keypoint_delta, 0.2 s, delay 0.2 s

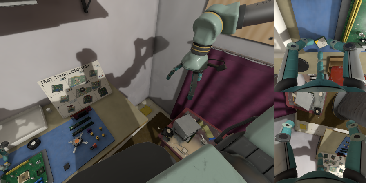R 221 326 373, 0 100 0, -90 0 -43, 142, tips 0 -82 147, 71 41 147, -71 41 147. L -673 640 118, 0 100 0, 95 0 -32, 43, tips 0 30 146, 26 -15 147, -26 -15 147. Base. Camera 1471, 0 71 70, 100 0 0

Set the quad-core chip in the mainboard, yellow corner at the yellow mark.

R500500500500500500500500500 L501509500503500499495499502i500500500m500500500 B500500500
